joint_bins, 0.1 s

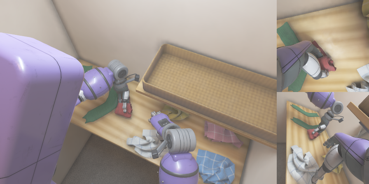R joints 23 20 -6 128 44 -97 -21, 380 -131 963, 0 0 -100, 65 76 0, 96, tips 15 -12 123, 21 106 124, 4 107 125, -13 107 122. L joints 60 11 -42 56 46 -98 53, 460 70 840, -70 -35 -62, -56 -27 78, 29, tips 14 -24 124, 21 -67 125, 4 -69 125, -13 -67 122. Torso joints 505. Base. Camera 132 -212 1748, 42 26 -87, 44 -90 -5

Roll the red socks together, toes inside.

128 128 128 128 128 128 128 255 128 128 128 128 128 128 128 128 128 128 128 128 129 128 128 128 127 130 128 81 128 128 128 128 128 128 128 128 128 128 128 128 128 128 128 128
